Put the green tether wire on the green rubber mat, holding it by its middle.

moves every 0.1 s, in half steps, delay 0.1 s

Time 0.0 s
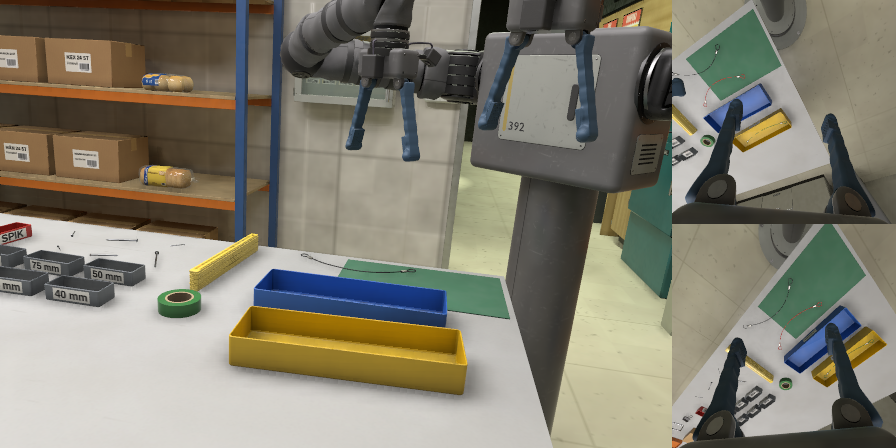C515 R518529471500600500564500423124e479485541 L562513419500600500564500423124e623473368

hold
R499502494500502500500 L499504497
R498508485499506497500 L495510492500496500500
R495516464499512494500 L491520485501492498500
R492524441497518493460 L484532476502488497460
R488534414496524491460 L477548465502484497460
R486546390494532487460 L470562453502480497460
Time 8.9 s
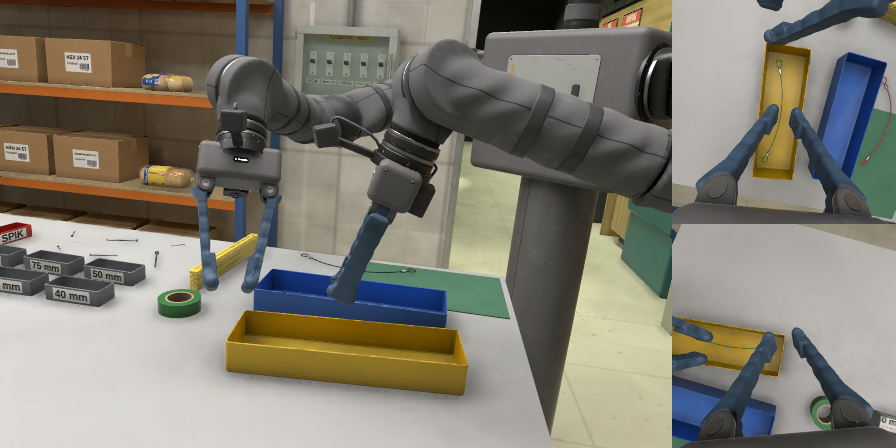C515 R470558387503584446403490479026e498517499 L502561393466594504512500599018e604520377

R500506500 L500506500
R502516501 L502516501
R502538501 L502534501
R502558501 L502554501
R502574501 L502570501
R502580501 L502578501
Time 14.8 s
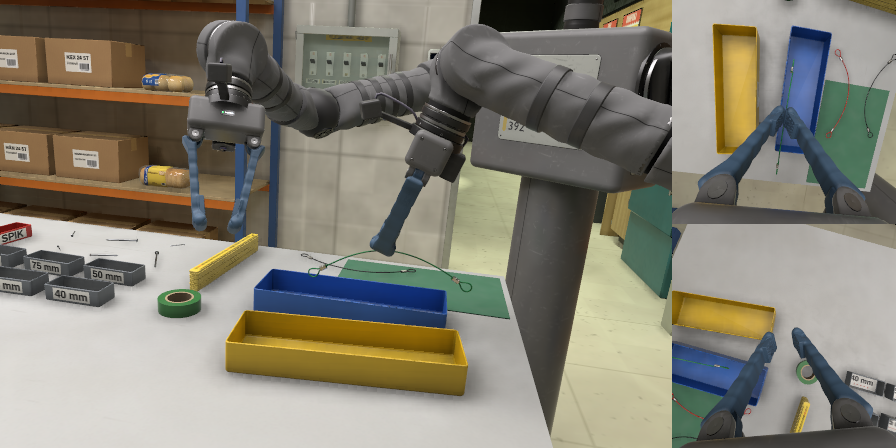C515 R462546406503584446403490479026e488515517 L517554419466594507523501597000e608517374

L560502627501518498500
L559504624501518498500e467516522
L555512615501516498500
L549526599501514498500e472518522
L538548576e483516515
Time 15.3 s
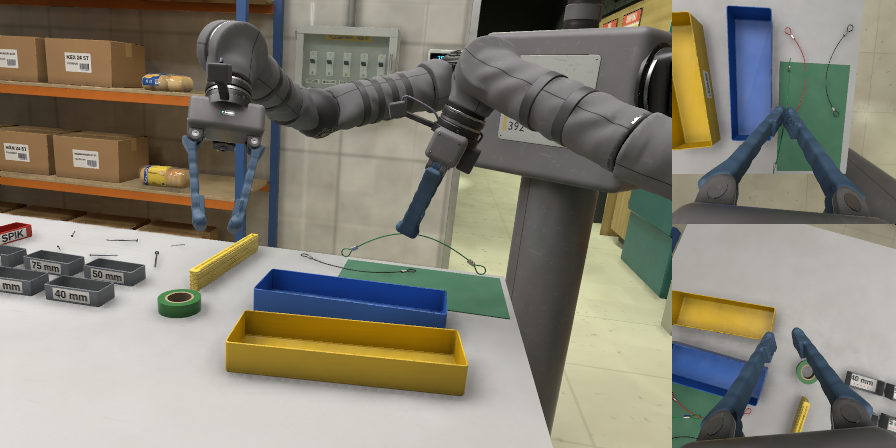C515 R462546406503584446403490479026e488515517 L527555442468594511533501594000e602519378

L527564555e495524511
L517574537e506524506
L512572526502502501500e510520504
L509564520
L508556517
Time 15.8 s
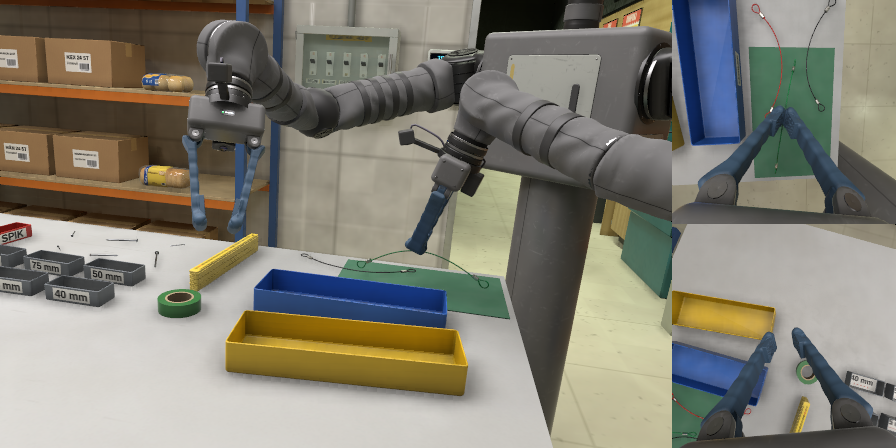C515 R462546406503584446403490479026e488515517 L534566456469594512538500593000e600523380

L508548517e501514506
L509542520e495502504
L509538520e492500505
L509534520
L507532516
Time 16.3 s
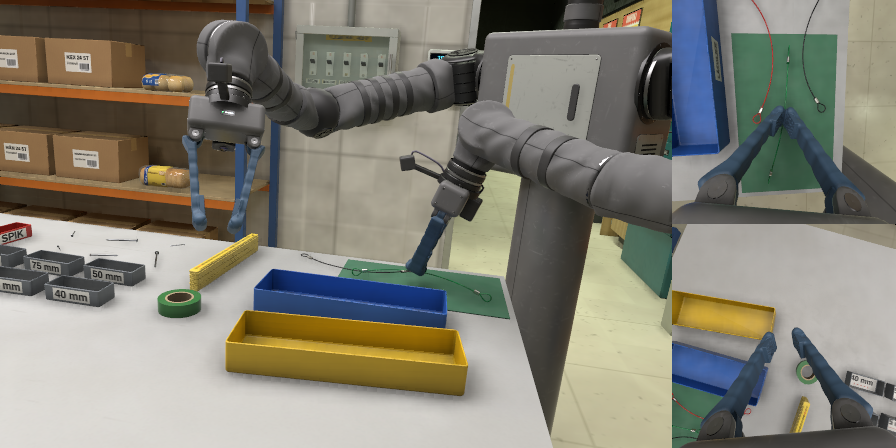C515 R462546406503584446403490479026e488515517 L536577460468594513538500592000e601526381

L506526513
L503518507
hold
hold
hold
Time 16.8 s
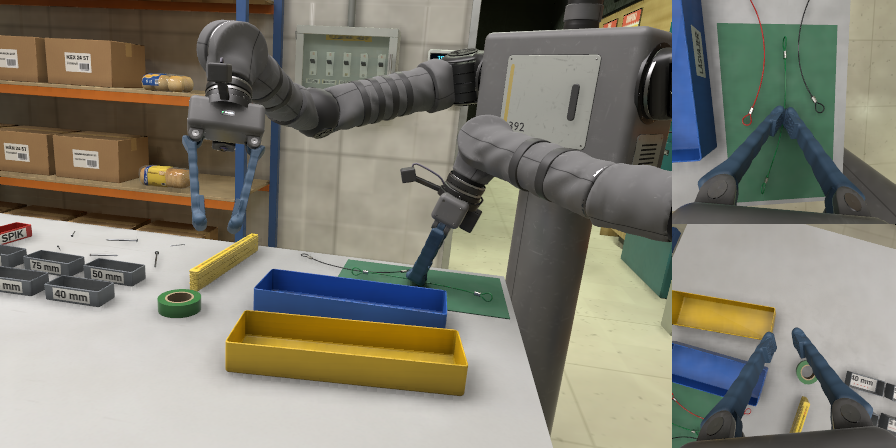C515 R462546406503584446403490479026e488515517 L537582462468594513538500592000e600528382

hold
hold
hold
hold
hold
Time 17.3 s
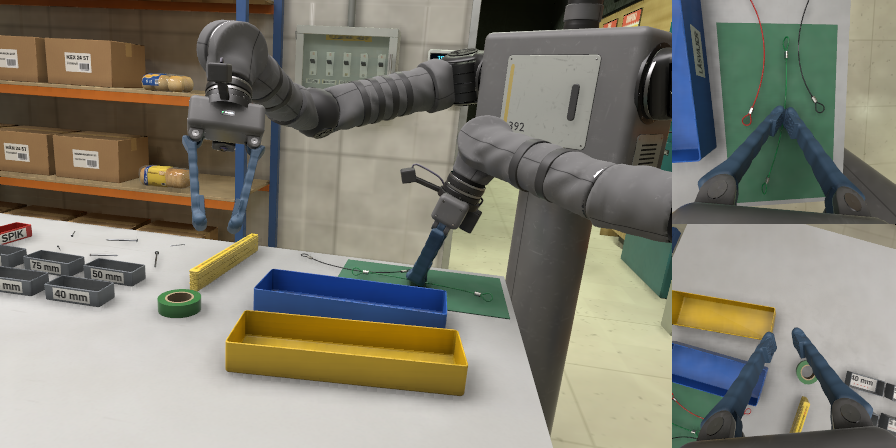C515 R462546406503584446403490479026e488515517 L537582462468594513538500592000e601528382

hold
L500500500500500500522
hold
hold
hold
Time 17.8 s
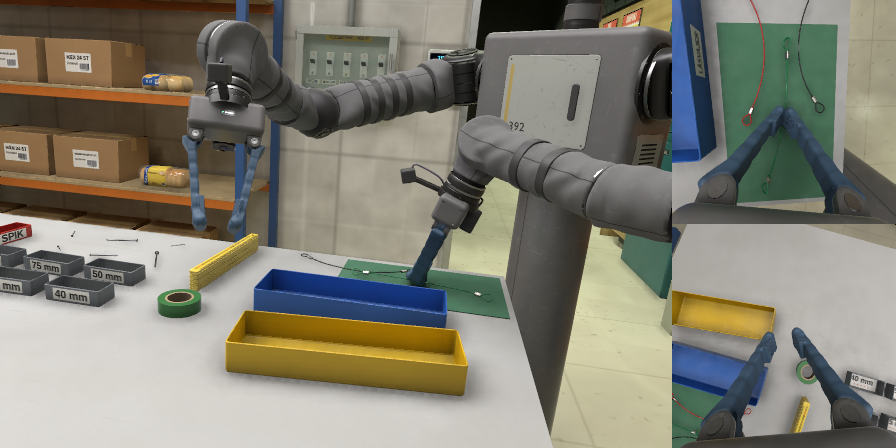C515 R462546406503584446403490479026e488515517 L537582462468594513538500592000e601528382

hold
L501502503
L501498503
L501486503
L500468500
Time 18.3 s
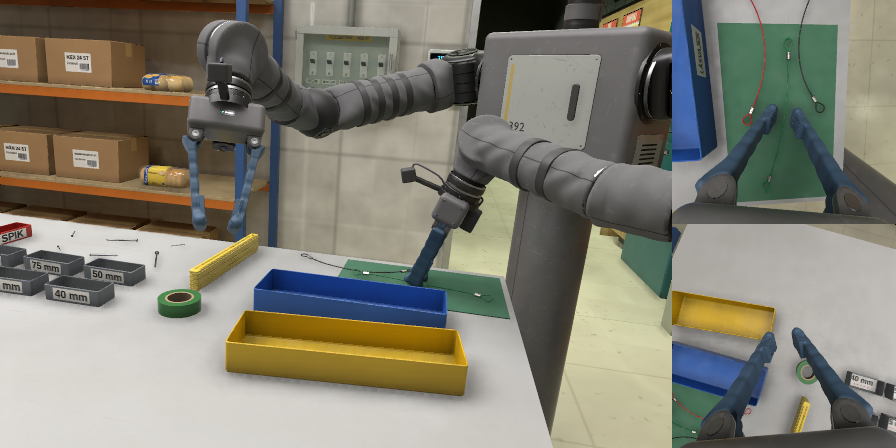C515 R462546406503584446403490479026e488515517 L537582462468594513538500592022e600528382

L498440499
L493414496
L486392491
L479382484
L473386479
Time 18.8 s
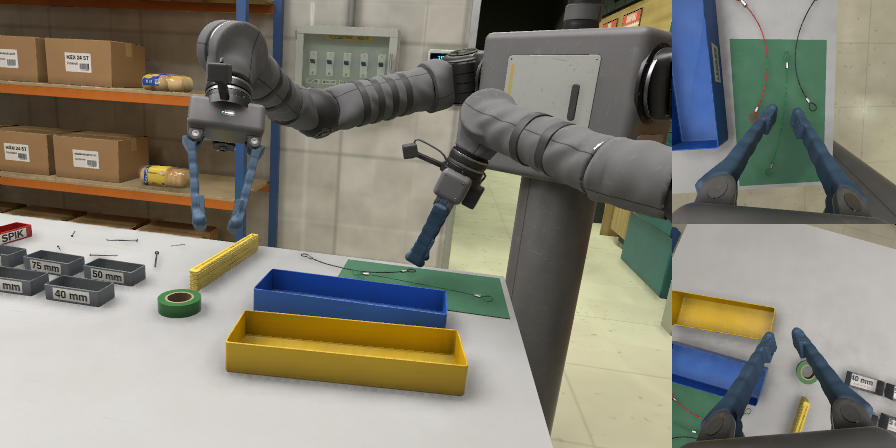C515 R462546406503584446403490479026e488515517 L536569462468594513538500592022e597521381

L473402479
L477426483
L484452488
L492474495
hold
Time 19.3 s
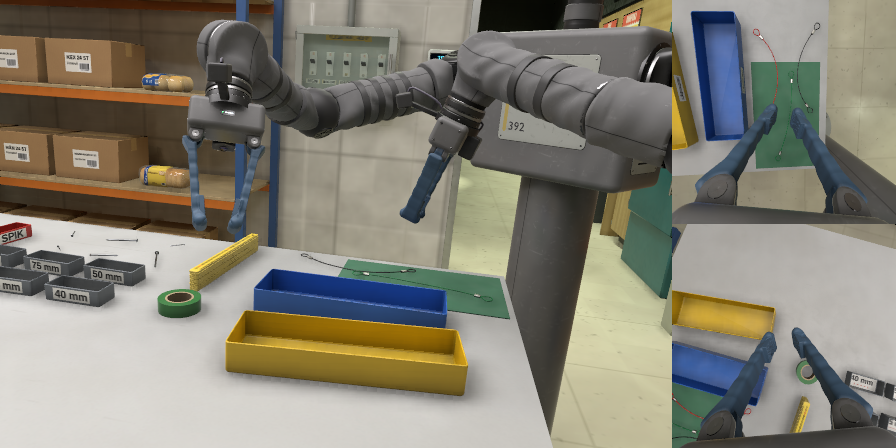C515 R462546406503584446403490479026e488515517 L532551458468594513538500592022e594508380

hold
hold
hold
hold
hold
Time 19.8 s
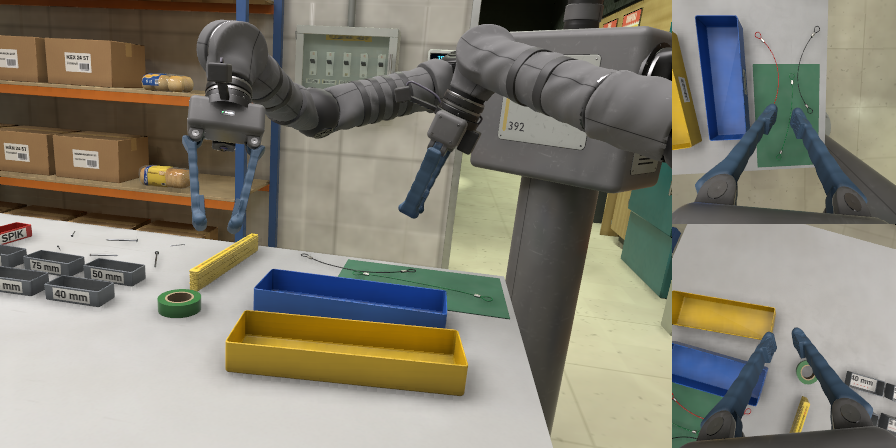C515 R462546406503584446403490479026e488515517 L531549458468594513538500592022e594507380

hold
hold
hold
hold
hold
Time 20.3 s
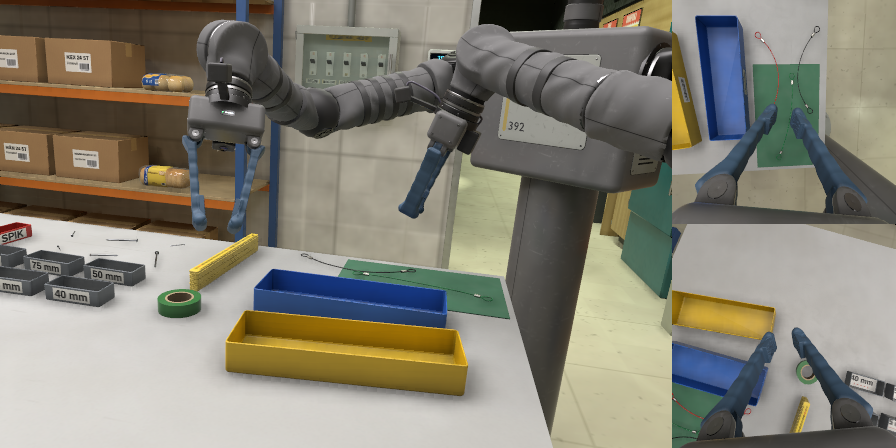C515 R462546406503584446403490479026e488515517 L531549458468594513538500592022e594507380

hold
hold
hold
hold
hold
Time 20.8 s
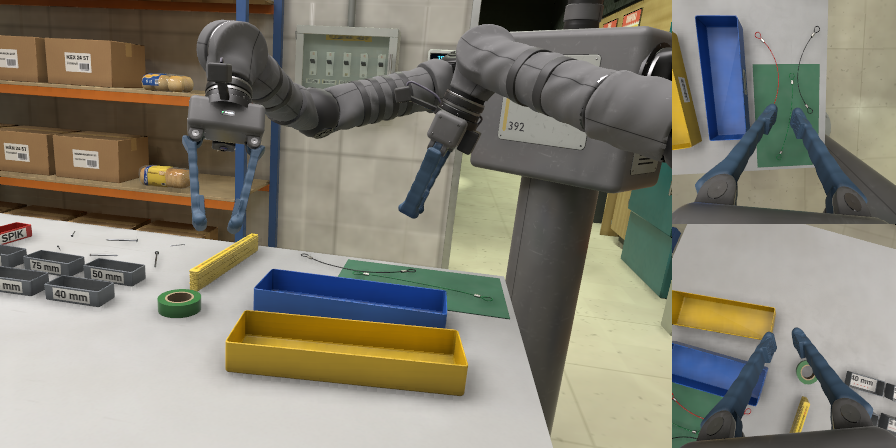C515 R462546406503584446403490479026e488515517 L531549458468594513538500592022e594507380

hold
hold
hold
hold
hold
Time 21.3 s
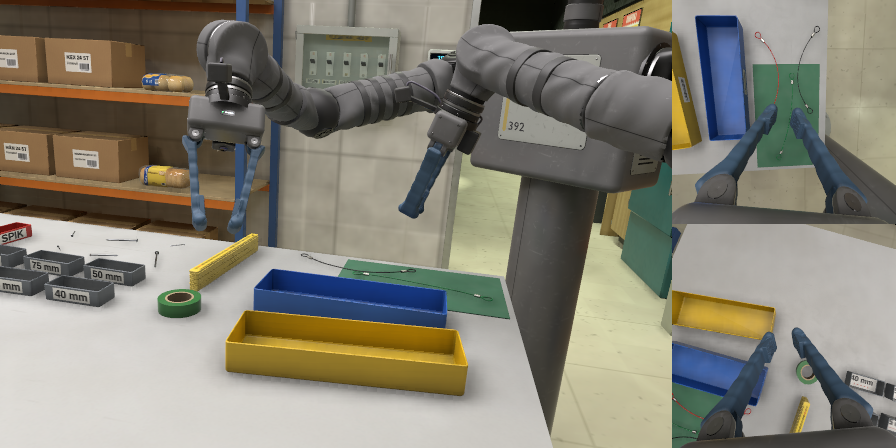C515 R462546406503584446403490479026e488515517 L531549458468594513538500592022e594507380

hold
hold
hold
hold
hold
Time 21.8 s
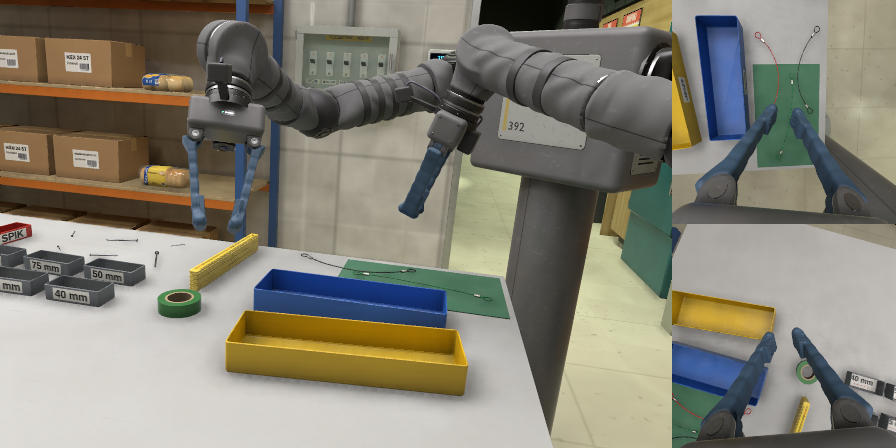C515 R462546406503584446403490479026e488515517 L531549458468594513538500592022e594507380

done
